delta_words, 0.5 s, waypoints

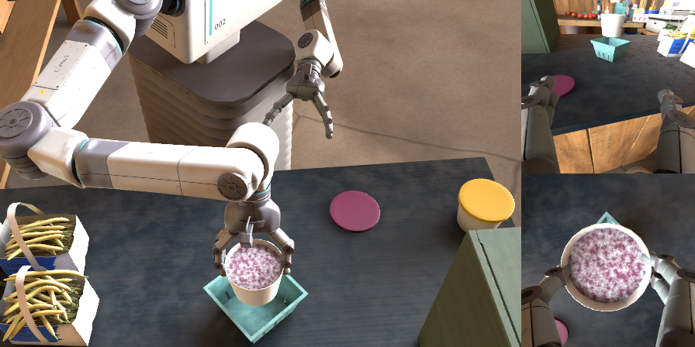R -36 852 502, -2 96 -30, -100 0 7, 90, tips 0 -57 146, 12 50 147, -12 50 147. L 63 915 910, -20 23 -95, -98 0 20, 126, tips 0 76 146, 12 -74 147, -12 -74 146. Camera 1025, -2 77 64, 100 3 0

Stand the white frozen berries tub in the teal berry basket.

R down 39 away 1 tipaway 0 close 15t500513501i500489500m500486500 L right 0t500500500i500500500m500500500
